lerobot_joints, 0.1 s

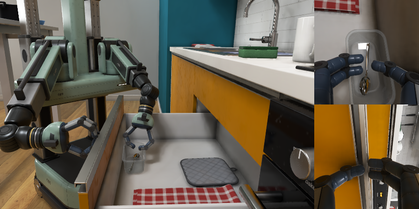R joints 41 65 99 92 -86 -115, 578 -308 640, 71 71 0, 0 0 100, 4, tips 0 -12 131, 12 10 132, -12 10 132. L joints -18 69 20 34 -50 41, 491 -84 495, 21 -52 -83, -78 -60 18, 13, tips 0 16 130, 12 -14 130, -12 -14 131. Torso joints 347. Camera 1109 -650 902, -65 72 -26, 74 67 1
{"right_j1.pos": 41.1, "right_j2.pos": 65.3, "right_j3.pos": 98.7, "right_j4.pos": 91.7, "right_j5.pos": -86.5, "right_j6.pos": -114.8, "right_grip.pos": 4, "right_thumb_x.pos": 0.0, "right_thumb_y.pos": -11.7, "right_thumb_z.pos": 130.6, "right_index_x.pos": 11.5, "right_index_y.pos": 9.9, "right_index_z.pos": 131.7, "right_middle_x.pos": -11.5, "right_middle_y.pos": 9.8, "right_middle_z.pos": 131.7, "left_j1.pos": -18.0, "left_j2.pos": 68.7, "left_j3.pos": 20.2, "left_j4.pos": 34.0, "left_j5.pos": -50.4, "left_j6.pos": 41.2, "left_grip.pos": 10, "left_thumb_x.pos": 0.0, "left_thumb_y.pos": 15.9, "left_thumb_z.pos": 129.8, "left_index_x.pos": 11.5, "left_index_y.pos": -14.2, "left_index_z.pos": 130.4, "left_middle_x.pos": -11.5, "left_middle_y.pos": -14.4, "left_middle_z.pos": 130.8, "t1.pos": 347.1}

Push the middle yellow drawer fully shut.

{"right_j1.pos": 41.1, "right_j2.pos": 65.3, "right_j3.pos": 98.9, "right_j4.pos": 91.8, "right_j5.pos": -86.5, "right_j6.pos": -114.9, "right_grip.pos": 0, "right_thumb_x.pos": 0.0, "right_thumb_y.pos": 2.4, "right_thumb_z.pos": 120.6, "right_index_x.pos": 11.5, "right_index_y.pos": -5.0, "right_index_z.pos": 121.7, "right_middle_x.pos": -11.5, "right_middle_y.pos": -4.9, "right_middle_z.pos": 120.8, "left_j1.pos": -18.0, "left_j2.pos": 69.9, "left_j3.pos": 16.6, "left_j4.pos": 33.4, "left_j5.pos": -51.5, "left_j6.pos": 42.1, "left_grip.pos": 10, "left_thumb_x.pos": 0.0, "left_thumb_y.pos": 15.8, "left_thumb_z.pos": 129.9, "left_index_x.pos": 11.5, "left_index_y.pos": -14.3, "left_index_z.pos": 130.6, "left_middle_x.pos": -11.5, "left_middle_y.pos": -14.6, "left_middle_z.pos": 130.7, "t1.pos": 347.1}
